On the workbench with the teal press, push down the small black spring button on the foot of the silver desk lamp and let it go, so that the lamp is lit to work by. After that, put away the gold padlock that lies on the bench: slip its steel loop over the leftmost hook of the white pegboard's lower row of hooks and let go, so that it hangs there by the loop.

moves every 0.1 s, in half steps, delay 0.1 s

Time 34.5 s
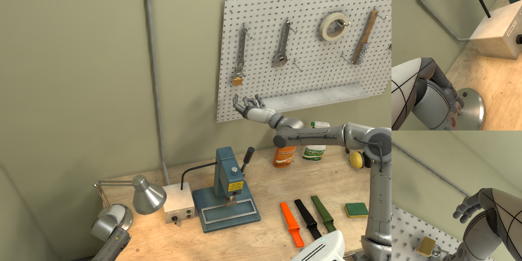C548 R550750520481498598402491481069t512508634i526593635m507593635r489543571e637706418 L419859446490599514475511404000t522452587i519450634m507453580r489457571e421769337

hold
hold
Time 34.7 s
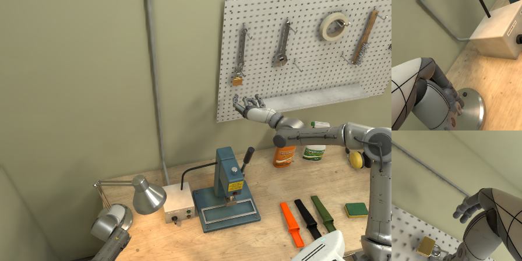C548 R550750520481498598402491481069t512508634i526593635m507593635r489543571e637706418 L419859446490599514475511404000t522452587i519450634m507453580r489457571e421769337

hold
hold
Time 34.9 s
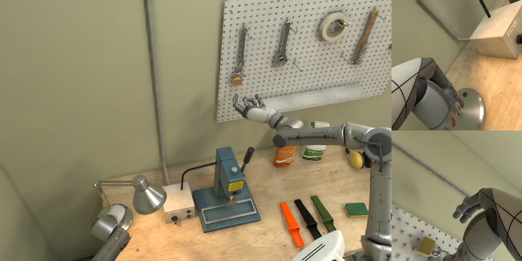C548 R550750520481498598402491481069t512508634i526593635m507593635r489543571e637706418 L419859446490599514475511404000t522452587i519450634m507453580r489457571e421769337

hold
hold
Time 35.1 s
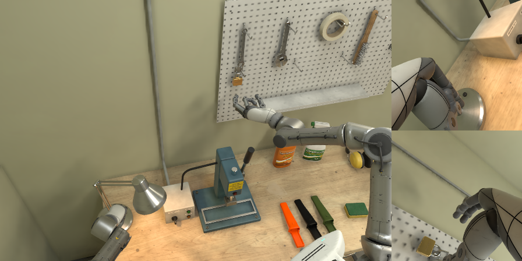C548 R550750520481498598402491481069t512508634i526593635m507593635r489543571e637706418 L419859446490599514475511404000t522452587i519450634m507453580r489457571e421769337

hold
hold
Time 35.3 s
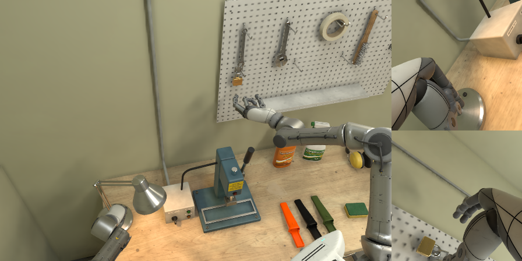C548 R550750520481498598402491481069t512508634i526593635m507593635r489543571e637706418 L419859446490599514475511404000t522452587i519450634m507453580r489457571e421769337

done
